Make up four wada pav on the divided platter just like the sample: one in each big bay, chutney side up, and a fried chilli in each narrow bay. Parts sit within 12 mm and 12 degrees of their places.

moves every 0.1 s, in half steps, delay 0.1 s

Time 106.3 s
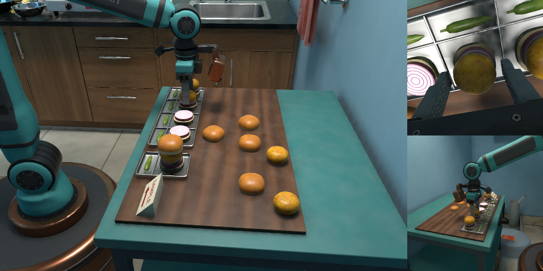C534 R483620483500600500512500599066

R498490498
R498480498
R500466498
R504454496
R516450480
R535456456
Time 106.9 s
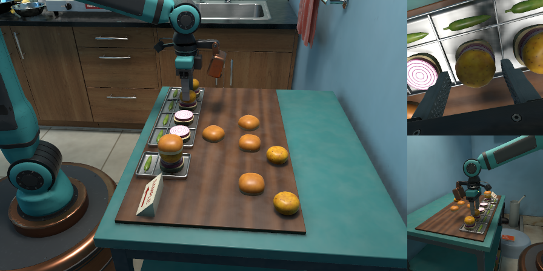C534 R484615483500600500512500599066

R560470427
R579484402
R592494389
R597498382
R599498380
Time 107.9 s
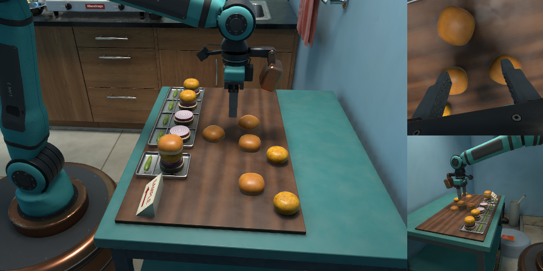C534 R517609443500600500512500599066

R595520384
R590534391
R576540411
R553538437
R528526466
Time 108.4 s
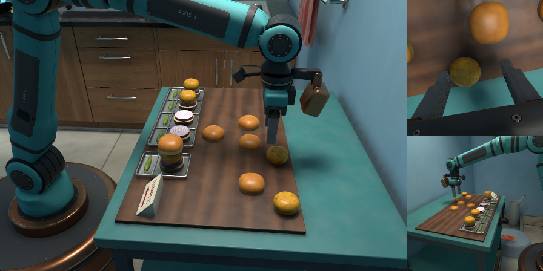C534 R537614419500600500512500599066

hold
hold
hold
hold
hold
R498498502500498500500
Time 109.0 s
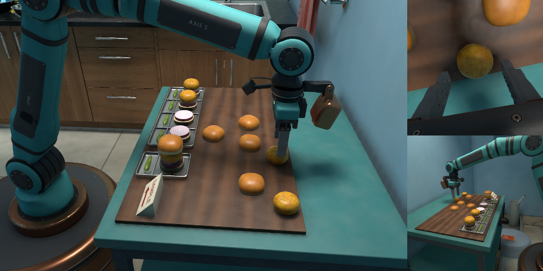C534 R541618414500600500512500599066

hold
R500498504
hold
hold
hold
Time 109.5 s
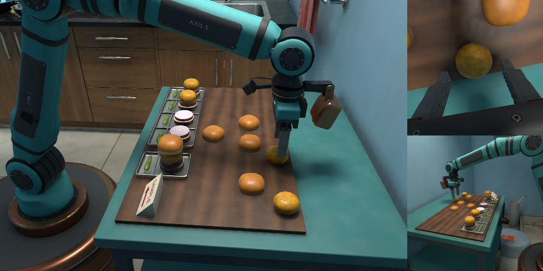C534 R541618415500600500511500599066

hold
R496504500
R496514500
R496526500
R496534500
R496534502
R496528502
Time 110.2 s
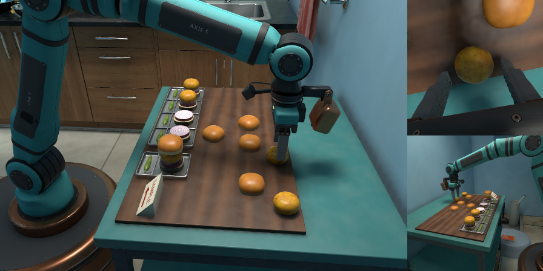C534 R541622415500600500511500599066

R498516502
R498508500
R498502500
hold
R498498502500500500482
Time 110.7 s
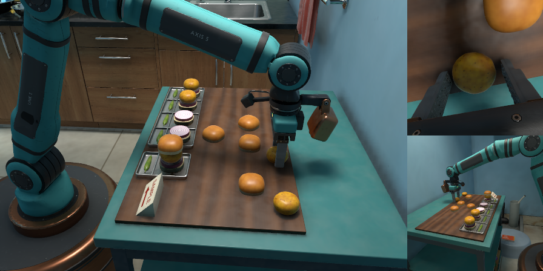C534 R541626415500600500511500599066

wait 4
R498498500500500500497
hold
hold
hold
R498484502
R493470507
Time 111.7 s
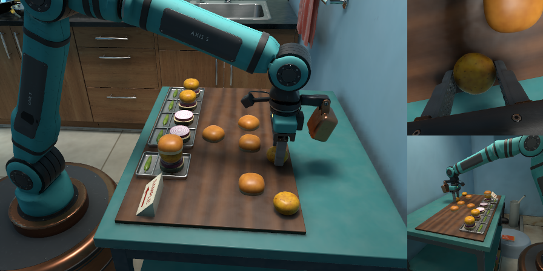C534 R541627415500600500511500599050

R472448523
R444434542
R413428568
R388434585
R376452598
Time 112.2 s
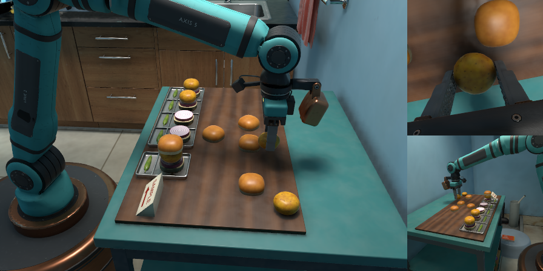C534 R534617420500600500511500599050

R370474603
R370490603
R368498603
R368502601
R370508599
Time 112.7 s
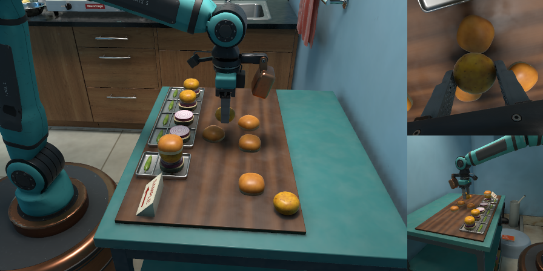C534 R507611441500600500511500599050

R379520594
R396532582
R428536556
R457534531
R483524512
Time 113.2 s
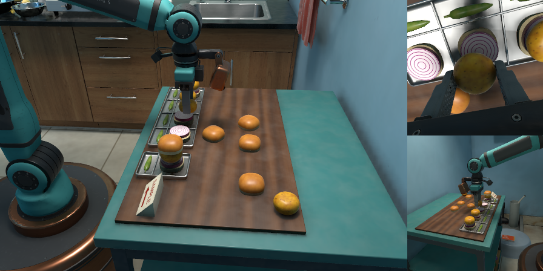C534 R483616460500600499511501599050

R492514505
hold
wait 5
R500498498
hold
hold
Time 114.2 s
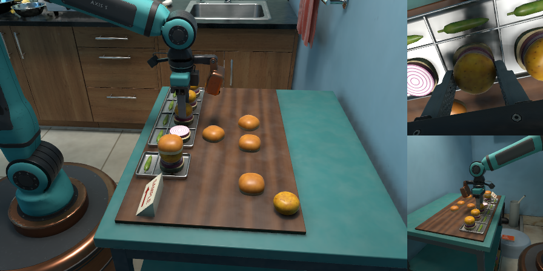C534 R481620461500600500511500599050

hold
R498498500500500498516
hold
hold
R498496500
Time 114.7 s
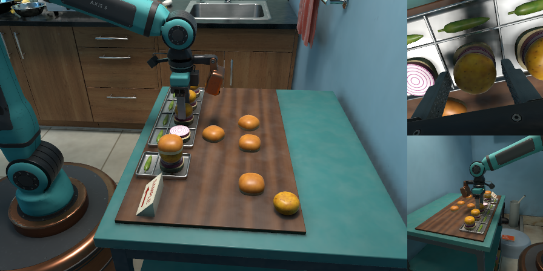C534 R481620461500600500511500599066

hold
R498486500
R498474498
R500458496
R505450487
R522454463
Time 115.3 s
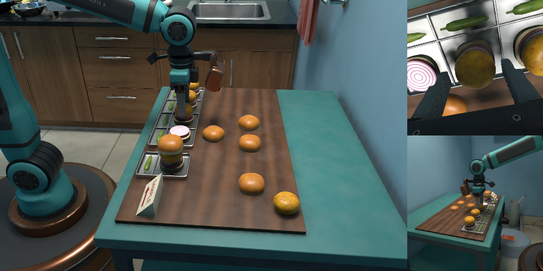C534 R481616461501600500511500599066

R541464433
R562480403
R574488381
R580496371
R582498366
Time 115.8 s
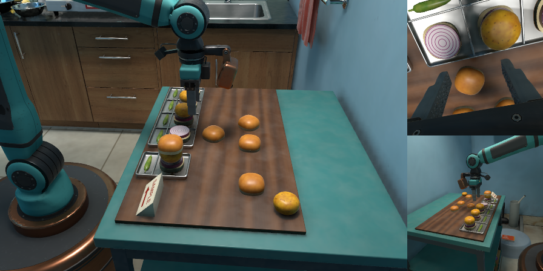C534 R491609447500600500511500599066

R582498366
R582498366
R582498366
R582498366
R582498366
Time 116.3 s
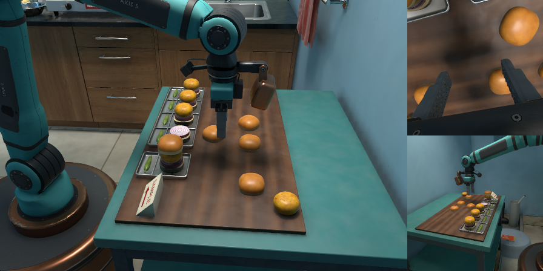C534 R508609419500600501511499599066

R582498368
R582504368
R582512370
R579528375
R572538386
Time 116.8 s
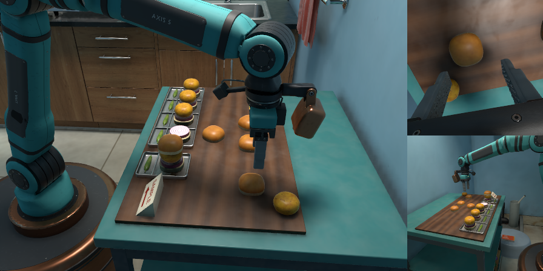C534 R526610390500600501511499599066

R553540416
R534534446
R516518476
hold
hold
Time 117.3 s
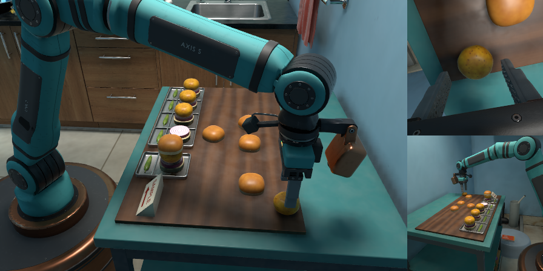C534 R537618373500600501511499599066

R498498502
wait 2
R498498502500502500500
R498502504
R498510504
R499520506
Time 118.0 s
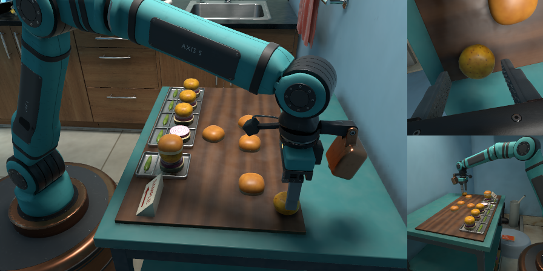C534 R537618373500600500512500599066

R499530506
R499532506
R498530504
R498522502
R498514502
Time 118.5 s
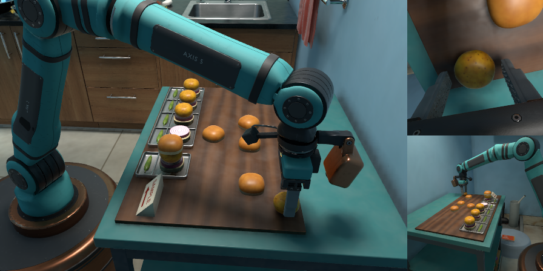C534 R537624373500600500512500599066

hold
hold
hold
R500498502500500500482
hold
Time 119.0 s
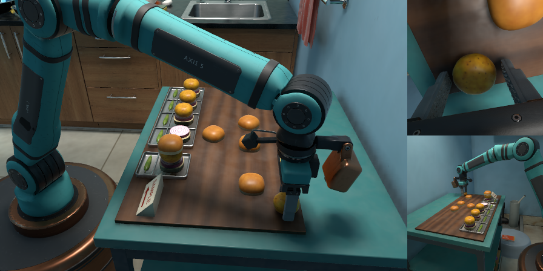C534 R537626373500600500512500599066

hold
hold
R498498502500500500496
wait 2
R496486502
R493472507
R477452525
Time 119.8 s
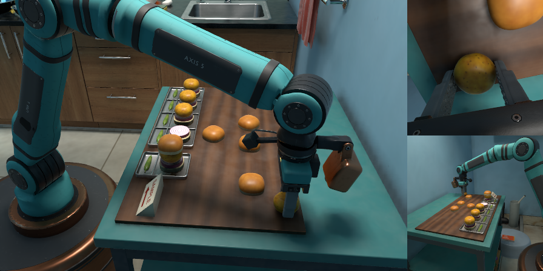C534 R537626374500600500512500599050

R455438550
R429434581
R409440603
R399460617
R395480619
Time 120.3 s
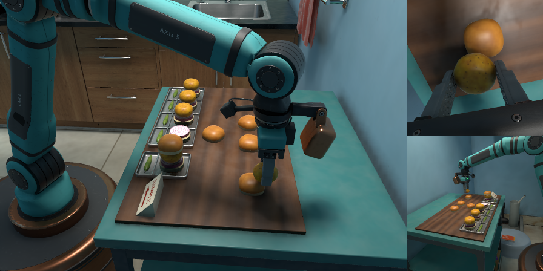C534 R525615387500600500512500599050

R393492619
R393496619
R391496621
R393498621
R393498621
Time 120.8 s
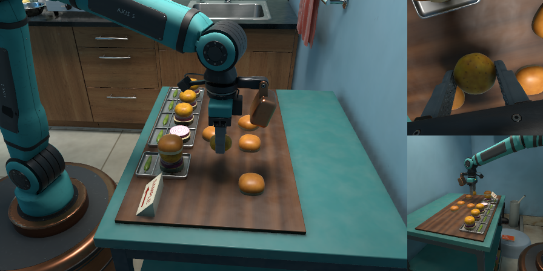C534 R503613412500600500512500599050

R395502619
R400510612
R411520599
R436528572
R461528543
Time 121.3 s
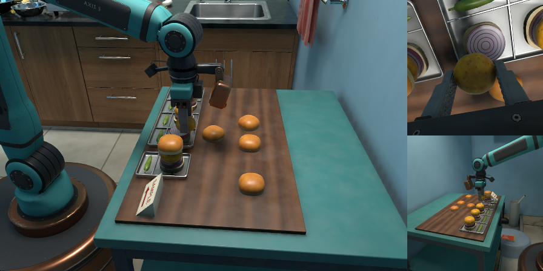C534 R482616436500600500512500599050

R482522518
R493512507500500500500
R496504502
hold
hold
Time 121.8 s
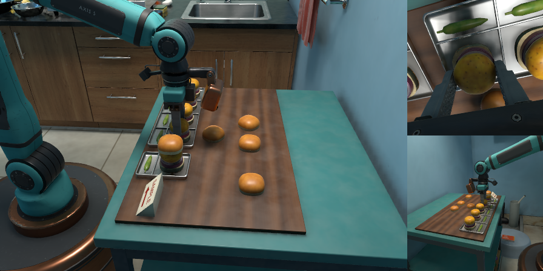C534 R479620439500600500512500599050

R498498500500500500516
hold
hold
hold
R500492500
R500480500
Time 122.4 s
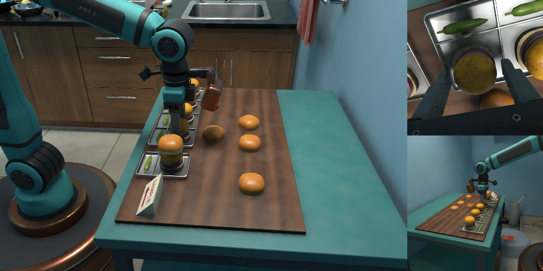C534 R479620439500600500512500599066

R502464498
R507450491
R523444471
R548444444
R571456417500500500505
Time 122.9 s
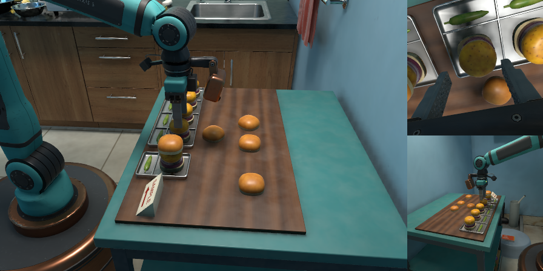C534 R481611437500600500512500599066

R587472397
R594486390
R598496386
R597506386498502500500
R598522386
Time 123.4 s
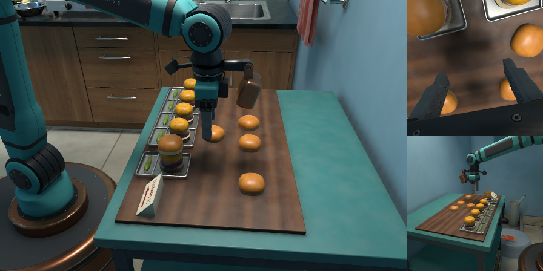C534 R500607415500600500512500599071

R594536390
R590548396
R572548414
R549542441
R527528470
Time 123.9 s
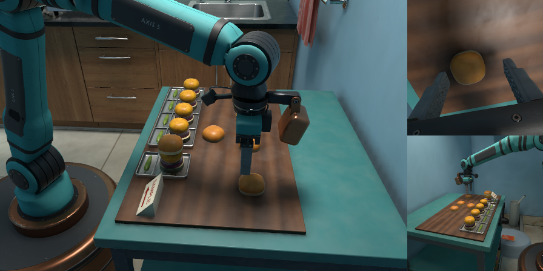C534 R519615393500600500512500599071

hold
hold
hold
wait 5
R500508502500498500500
R500518502500496500500
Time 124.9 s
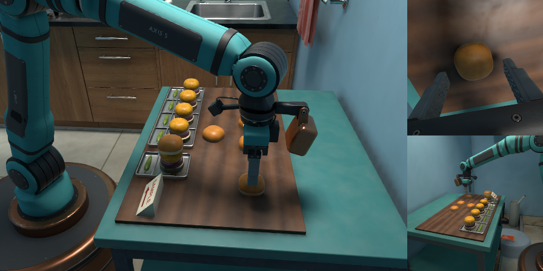C534 R522618391500600500513500599071

R502534500500492500500
R500540500500492500500
R500540500
R498532500
R498520502
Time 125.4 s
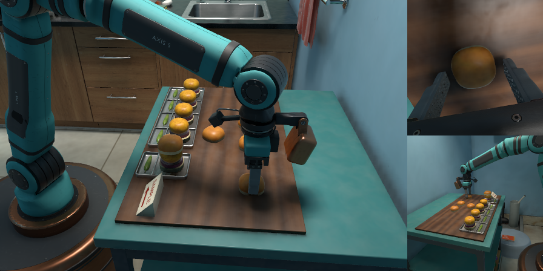C534 R522625390500600500508500600071

R498512502
hold
hold
hold
R498496502500500500483
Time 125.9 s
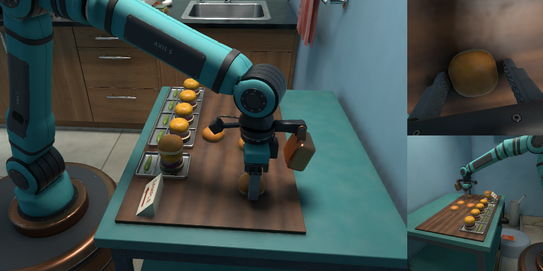C534 R522628390500600500508500600071

hold
hold
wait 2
R498498502500500498497
hold
hold
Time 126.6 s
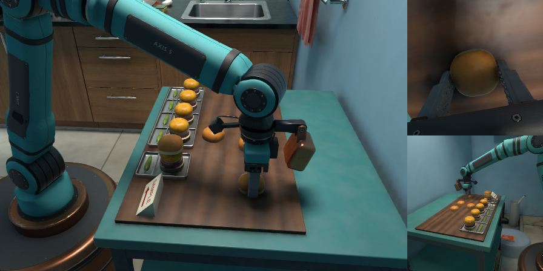C534 R522628391500600500508500600056

hold
R498486502
R496470504
R482448520500500500500
R465430541
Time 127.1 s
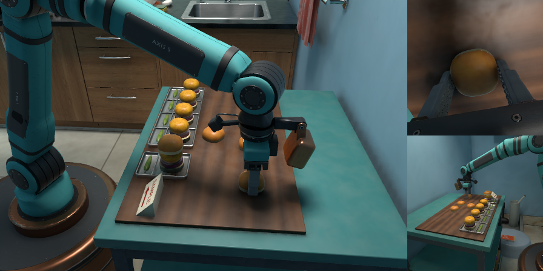C534 R522626391500600500508500600056

R438420571
R417418595500502500500
R403430612
R397446619500504500500
R396470620
